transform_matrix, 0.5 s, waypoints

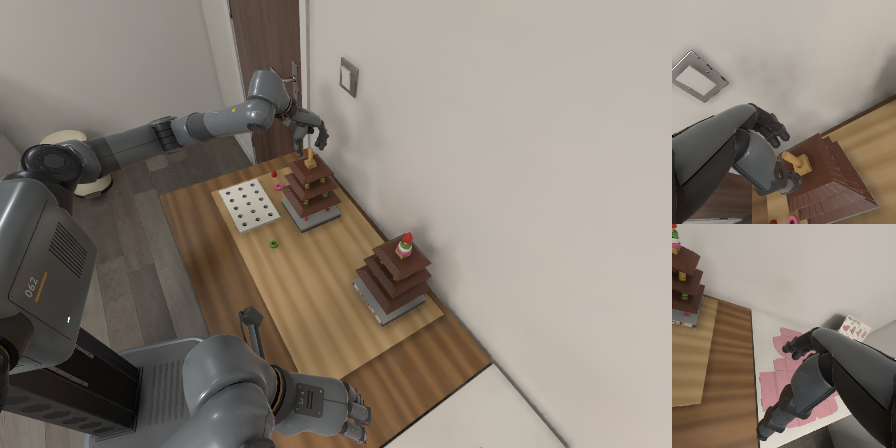R 562 -341 1095, 0 -1 -100, 96 -30 0, 96, tips 17 -13 122, 29 106 123, 6 107 125, -18 107 121. L 671 312 1074, 1 -3 -100, -92 -40 0, 49, tips 17 -14 124, 26 -79 124, 6 -79 124, -13 -40 66. Base. Camera 530 -440 1664, 19 61 -77, 97 -24 5
right matrix: 0.296 0.955 0.002 0.562 0.955 -0.296 -0.010 -0.341 -0.009 0.005 -1.000 1.095; gripper: 0.096; thumb: 0.017 -0.013 0.122; index: 0.029 0.106 0.123; middle: 0.006 0.107 0.125; ring: -0.018 0.107 0.121
left matrix: 0.403 -0.915 0.014 0.671 -0.915 -0.403 -0.026 0.312 0.030 -0.002 -1.000 1.074; gripper: 0.049; thumb: 0.017 -0.014 0.124; index: 0.026 -0.079 0.124; middle: 0.006 -0.079 0.124; ring: -0.013 -0.040 0.066
base: 0.000 0.000 0.000

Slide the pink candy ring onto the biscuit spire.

left matrix: 0.457 -0.889 0.019 0.598 -0.890 -0.457 -0.002 0.415 0.010 -0.016 -1.000 0.965; index: 0.026 -0.080 0.124; middle: 0.006 -0.080 0.124
